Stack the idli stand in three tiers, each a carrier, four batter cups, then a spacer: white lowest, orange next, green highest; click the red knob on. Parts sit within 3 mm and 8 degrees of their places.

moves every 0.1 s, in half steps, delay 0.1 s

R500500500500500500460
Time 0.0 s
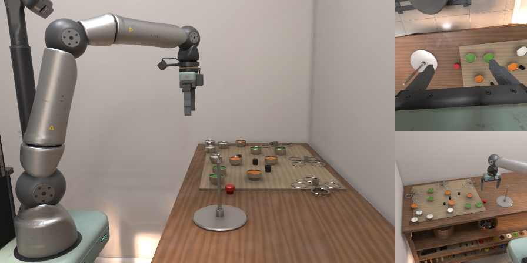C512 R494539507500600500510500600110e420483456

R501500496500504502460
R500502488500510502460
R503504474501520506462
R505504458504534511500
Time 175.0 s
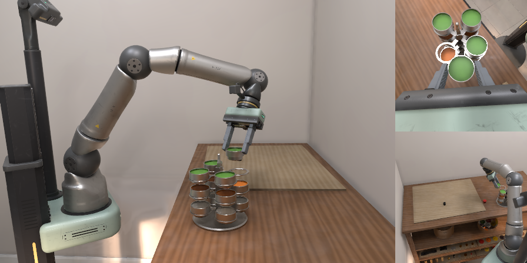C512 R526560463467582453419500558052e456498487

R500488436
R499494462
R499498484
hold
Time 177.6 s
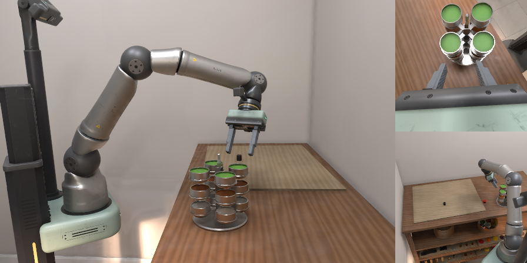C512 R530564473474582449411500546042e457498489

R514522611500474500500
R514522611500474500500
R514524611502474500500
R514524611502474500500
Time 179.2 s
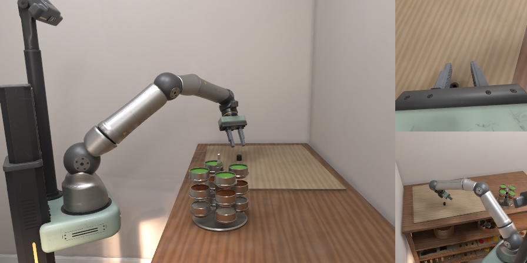C512 R542584573519582446406500467037e474518534

R508510556500486500500
R505508536500492498500
R501504516
R500500504502498500500
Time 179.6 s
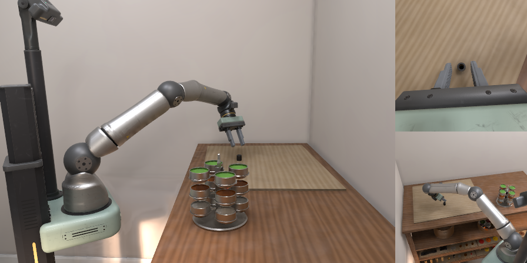C512 R543586584524582447409500459037e475526544

hold
R500500498500500500500
R502502498
R504512492
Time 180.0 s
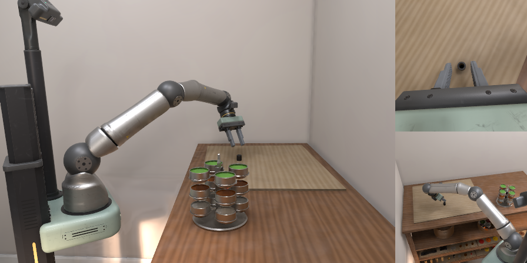C512 R543586584524582448409500458037e475525544

R507526486
R506544488
R504558492
R500550496
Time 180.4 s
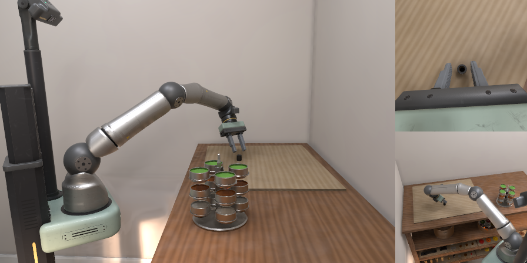C512 R544594582524582448409500458037e476527542

R500530500
R500514502
hold
hold
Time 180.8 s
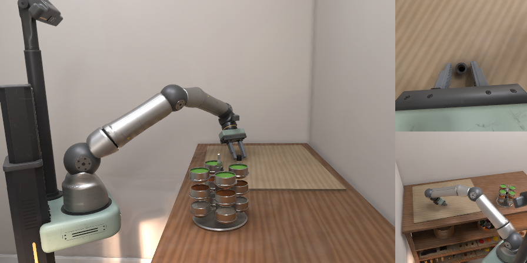C512 R544600582524582448409500458037e478529543

R500500500500500500475
hold
hold
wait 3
R500488500500500500490
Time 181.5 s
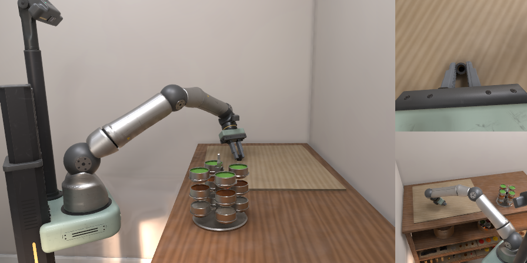C512 R544600582524582448409500458019e478529543

R498474498
R495456484
R491444466e489458464
R484444437
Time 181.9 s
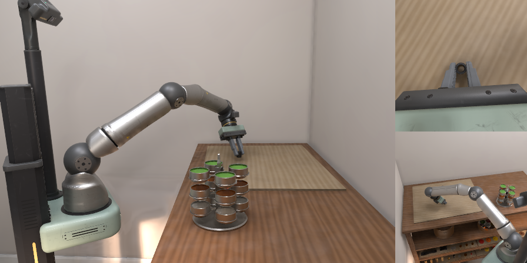C512 R544594581524582448409500458019e476526541

R477450411
R472458395
R472466391
R472468391
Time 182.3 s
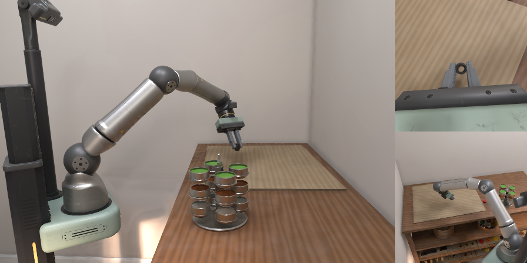C512 R539583562524582448409500458019e470510525

R470468391
R470468391e438446436
R472468389e434452442
R472468389e428456453
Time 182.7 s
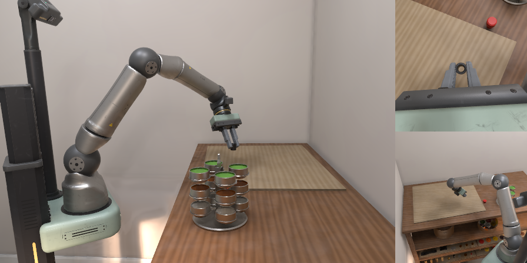C512 R533576538524582448409500458019e457496510

R470468391
R472468391
R472468391
R472468391
